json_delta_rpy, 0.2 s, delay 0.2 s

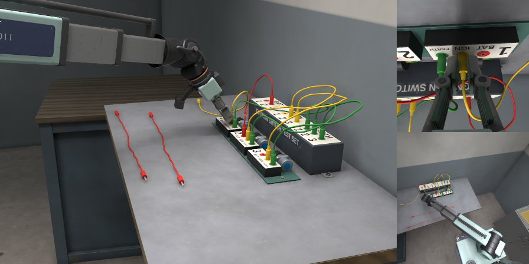R 760 380 55, 57 0 -82, 0 100 0, 11. Base. Camera 343 -805 478, 25 90 -35, 96 -27 0

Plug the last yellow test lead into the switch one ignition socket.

{"arm": {"position": {"x": -0.3, "y": 0.1, "z": -0.3}, "rotation": {"roll": 0.0, "pitch": 0.1, "yaw": 0.0}, "grip": 0.27}}
